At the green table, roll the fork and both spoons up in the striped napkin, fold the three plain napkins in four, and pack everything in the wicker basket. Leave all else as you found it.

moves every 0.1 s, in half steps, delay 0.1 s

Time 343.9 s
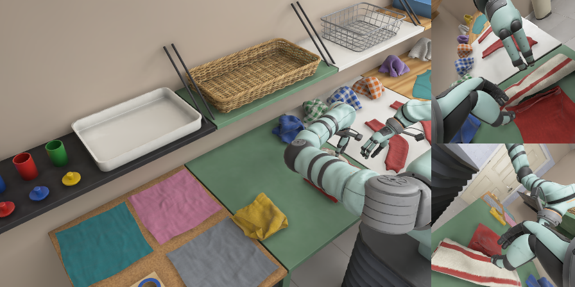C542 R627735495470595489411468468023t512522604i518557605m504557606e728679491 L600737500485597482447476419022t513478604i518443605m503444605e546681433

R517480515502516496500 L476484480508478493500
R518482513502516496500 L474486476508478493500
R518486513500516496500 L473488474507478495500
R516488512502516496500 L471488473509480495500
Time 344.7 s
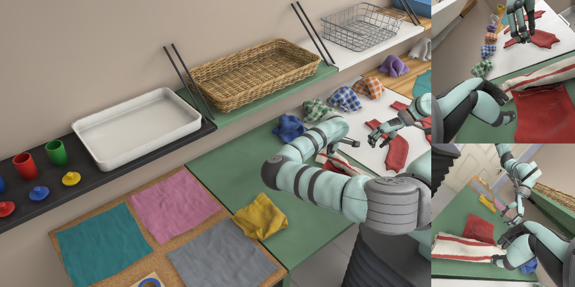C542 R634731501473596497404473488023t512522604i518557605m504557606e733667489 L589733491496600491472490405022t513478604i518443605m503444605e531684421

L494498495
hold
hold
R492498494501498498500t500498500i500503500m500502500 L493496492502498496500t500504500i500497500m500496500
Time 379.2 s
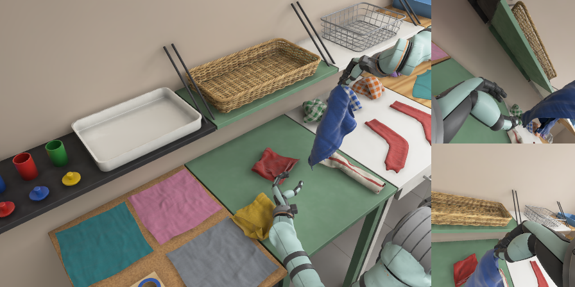C542 R583651479451587511507491599000t513532605i518541605m506540606e670612483 L552727458571486569570500429042t513488604i518433605m503433605e561728341

R505490503502514501500e497432428 L506506516504498497500
R504496502500508500500e495470464 L504502511501498498500
Re497492488
hold
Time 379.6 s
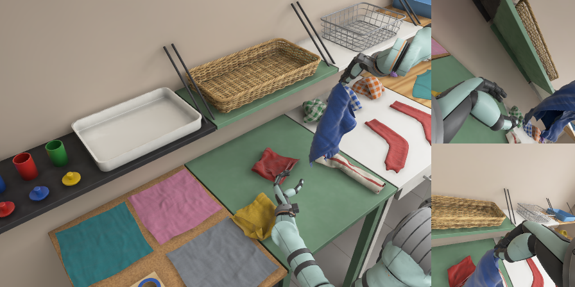C542 R584650479452586516517491598000t513532605i518541605m506539605e670593466 L553729461569483570571500430042t513488604i518433605m503433605e566731347

hold
hold
hold
hold
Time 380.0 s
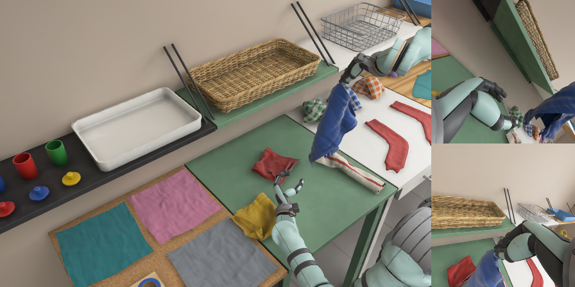C542 R584650479452586516517491598000t513532605i518541605m506539605e670593466 L553729461569483570571500430042t513488604i518433605m503433605e565731346

R504498497 L500498496
hold
hold
hold
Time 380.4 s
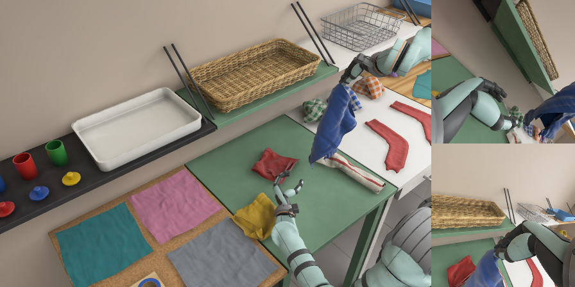C542 R584650479452586516517491598000t513532605i518541605m506539605e670593465 L553729461569483570571500430042t513488604i518433605m503433605e565731346

hold
hold
hold
hold
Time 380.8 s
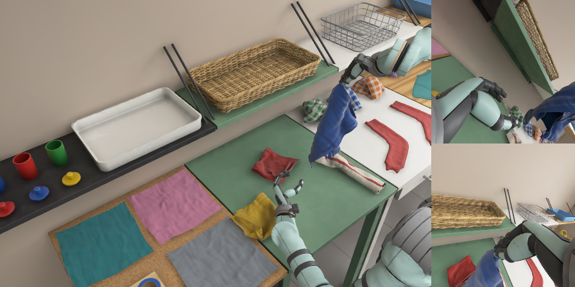C542 R584650479452586516517491598000t513532605i518541605m506539605e670593465 L553729461569483570571500430042t513488604i518433605m503433605e565731346

hold
hold
hold
hold
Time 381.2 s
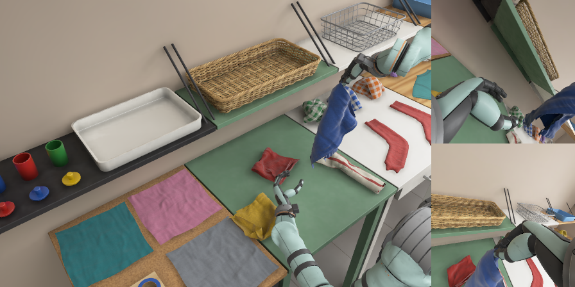C542 R584650479452586516517491598000t513532605i518541605m506539605e670593465 L553729461569483570571500430042t513488604i518433605m503433605e565731346

hold
hold
hold
hold
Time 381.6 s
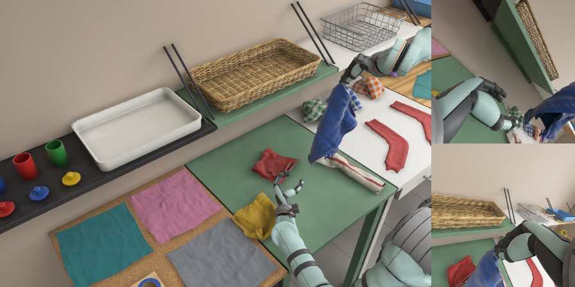C542 R584650479452586516517491598000t513532605i518541605m506539605e670593465 L553729461569483570571500430042t513488604i518433605m503433605e565731346

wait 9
L504496500
L511496501501498498500
L519496502503494499500
L525496503503492499500
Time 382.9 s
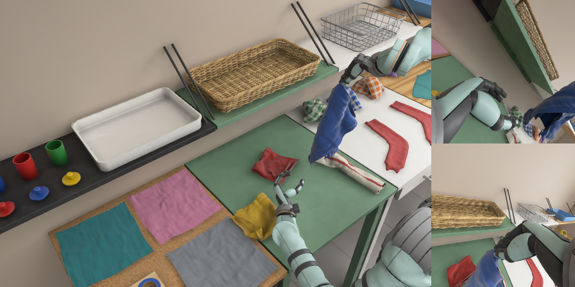C542 R584650479452586516517491598000t513532605i518541605m506539605e670593465 L554729461568482571572500431042t513488604i518433605m503433605e568732346

L529494505504490497500
L530494508504488497500
L531494510504488497500
L529494514504490497500
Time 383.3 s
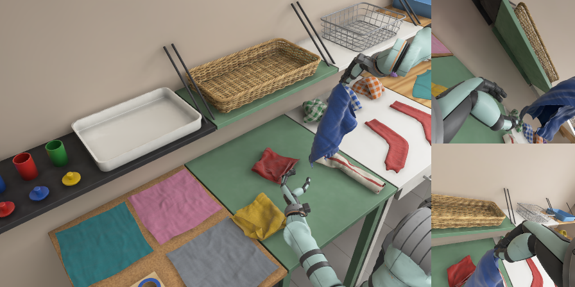C542 R584650479452586516517491598000t513532605i518541605m506539605e670593465 L560728463562479576578500437042t513488604i518433605m503433605e577734347

L525494517501492498500
L523492518
L521490521
L518490522
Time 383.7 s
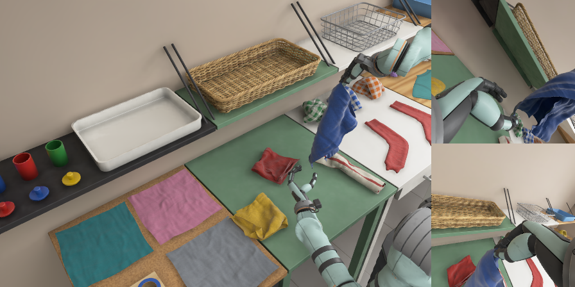C542 R584650479452586516517491598000t513532605i518541605m506539605e670593465 L565727466558478578580500441042t513488604i518433605m503433605e581735349

L517492519
L514492518
L509492513
L505494507
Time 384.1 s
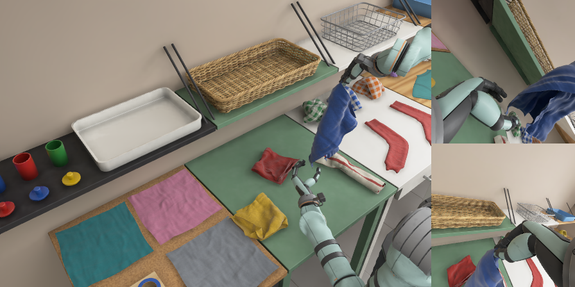C542 R584650479452586516517491598000t513532605i518541605m506539605e670593465 L568726471558478578580500440042t513488604i518433605m503433605e582735354

L503496504
L502496501
hold
hold
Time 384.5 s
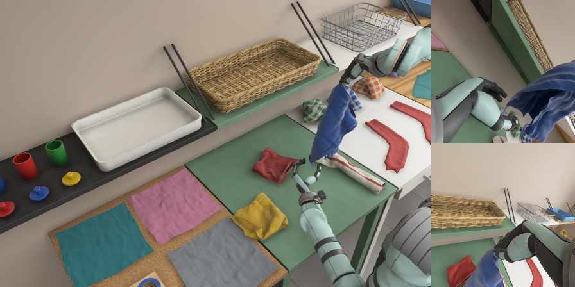C542 R584650479452586516517491598000t513532605i518541605m506539605e670593465 L569726472558478578580500440042t513488604i518433605m503433605e582735354

Lt500495500i500505500m500504500
hold
Lt500495500i500505500m500504500
Lt500496500i500505500m500504500
Lt500496500i500505500m500504500
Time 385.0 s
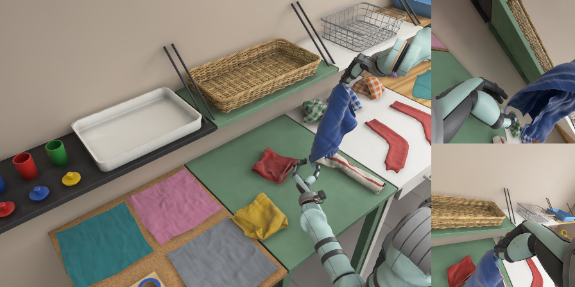C542 R584650479452586516517491598000t513532605i518541605m506539605e670593465 L569726472558478578580500440031t513483604i518439605m503438605e582735354

Li500505500m500504500
Lt500496500i500505500m500504500
Li500505500m500504500
Lt500496500i500505500m500504500
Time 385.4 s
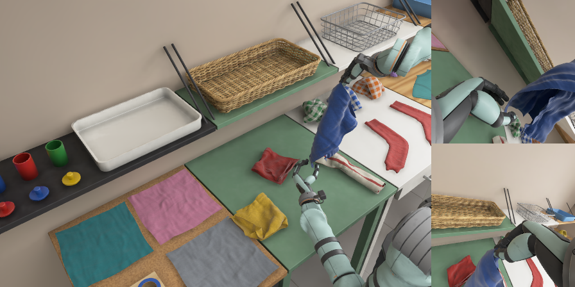C542 R584650479452586516517491598000t513532605i518541605m506539605e670593465 L569726472558478578580500440023t513479604i518445605m503443605e582735354

Lt500496500i500506500m500504500
Lt500496500i500506500m500504500
Lt500496500i500506500m500504500
Lt500496500i500506499m500504500
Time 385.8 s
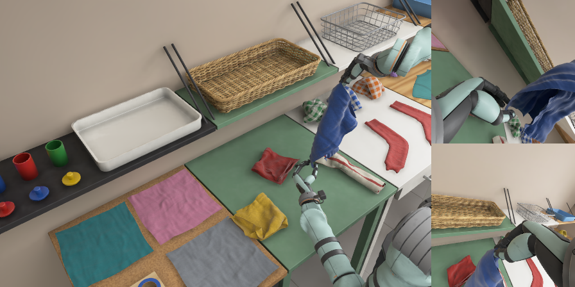C542 R584650479452586516517491598000t513532605i518541605m506539605e670593465 L569726472558478578580500440013t513475604i518451606m503447605e582735354

Lt499496500i500506499m500504500
Lt499496500i500504500m500504500
Lt500496500i500504500m500504500
Lt500495500i500505499m500504500
